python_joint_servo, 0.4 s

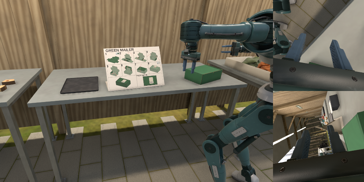R joints 54 93 -90 101 -147 -44 129, 448 -381 221, 74 67 -7, -5 -5 -100, 36. L joints 90 51 -100 116 86 -81 -25, 399 199 156, 0 1 -100, 100 0 0, 50. Torso joints 422. Base. Camera -163 1119 475, 69 -59 -42, -64 -76 1
right.servo_j([0.940, 1.622, -1.574, 1.754, -2.563, -0.766, 2.247])
right.gripper.move(0.036)
left.servo_j([1.574, 0.897, -1.754, 2.031, 1.494, -1.415, -0.433])
left.gripper.move(0.050)
torso.move(0.422)
base.move(0.000, 0.000, 0.000)

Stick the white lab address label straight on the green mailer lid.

right.servo_j([0.940, 1.625, -1.575, 1.758, -2.560, -0.766, 2.243])
left.servo_j([1.574, 0.899, -1.753, 2.035, 1.494, -1.416, -0.431])
base.move(0.074, 0.061, 0.223)
